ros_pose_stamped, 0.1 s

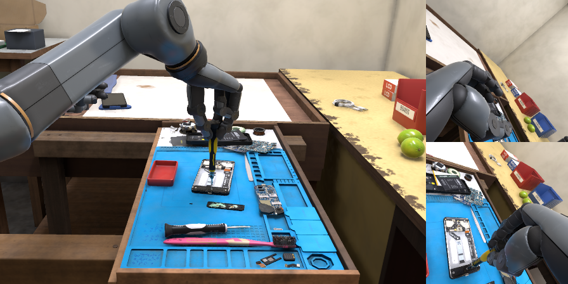R 722 -149 124, 8 3 -100, 95 29 8, 4, tips 16 35 123, 24 56 125, 6 54 125, -14 43 56. L 549 22 159, 89 -45 -2, -45 -89 -5, 43, tips 17 -17 124, 26 -76 125, 6 -76 125, -13 -40 67. Camera 451 -746 353, 39 85 -36, 91 -40 3
right_pose: {position: {x: 0.7221, y: -0.1488, z: 0.1244}, orientation: {x: 0.594, y: 0.804, z: 0.034, w: 0.024}}
right_gripper: {position: 0.0035}
right_thumb: {thumb_x: 0.0163, thumb_y: 0.0352, thumb_z: 0.1230}
right_index: {index_x: 0.0243, index_y: 0.0565, index_z: 0.1248}
right_middle: {middle_x: 0.0056, middle_y: 0.0540, middle_z: 0.1247}
right_ring: {ring_x: -0.0136, ring_y: 0.0434, ring_z: 0.0560}
left_pose: {position: {x: 0.5489, y: 0.0225, z: 0.1594}, orientation: {x: 0.692, y: -0.183, z: 0.683, w: 0.147}}
left_gripper: {position: 0.0429}
left_thumb: {thumb_x: 0.0167, thumb_y: -0.0169, thumb_z: 0.1235}
left_index: {index_x: 0.0262, index_y: -0.0764, index_z: 0.1250}
left_middle: {middle_x: 0.0056, middle_y: -0.0762, middle_z: 0.1248}
left_ring: {ring_x: -0.0131, ring_y: -0.0403, ring_z: 0.0667}

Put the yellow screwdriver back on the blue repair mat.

right_pose: {position: {x: 0.7221, y: -0.1494, z: 0.1221}, orientation: {x: 0.662, y: 0.749, z: 0.028, w: 0.024}}
right_gripper: {position: 0.0000}
right_thumb: {thumb_x: 0.0175, thumb_y: 0.0462, thumb_z: 0.1194}
right_index: {index_x: 0.0244, index_y: 0.0507, index_z: 0.1230}
right_middle: {middle_x: 0.0056, middle_y: 0.0489, middle_z: 0.1224}
right_ring: {ring_x: -0.0135, ring_y: 0.0435, ring_z: 0.0559}
left_pose: {position: {x: 0.5490, y: 0.0221, z: 0.1593}, orientation: {x: 0.692, y: -0.183, z: 0.683, w: 0.147}}
left_thumb: {thumb_x: 0.0168, thumb_y: -0.0170, thumb_z: 0.1236}
left_index: {index_x: 0.0261, index_y: -0.0765, index_z: 0.1249}
left_middle: {middle_x: 0.0056, middle_y: -0.0764, middle_z: 0.1248}
left_ring: {ring_x: -0.0132, ring_y: -0.0404, ring_z: 0.0663}
